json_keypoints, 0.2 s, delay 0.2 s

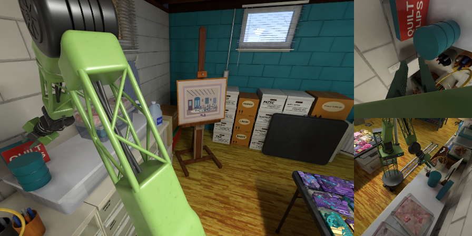R 866 223 1306, 58 55 -60, -43 -41 -80, 25. Camera 6 130 1698, 65 -63 -43, -70 -72 0
{"arm": {"points": [795.8, 157.3, 1377.6, 875.5, 232.7, 1323.8, 855.7, 213.9, 1287.4]}}

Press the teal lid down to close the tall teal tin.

{"arm": {"points": [751.0, 116.0, 1407.9, 846.4, 205.9, 1386.1, 799.1, 161.0, 1292.5]}}
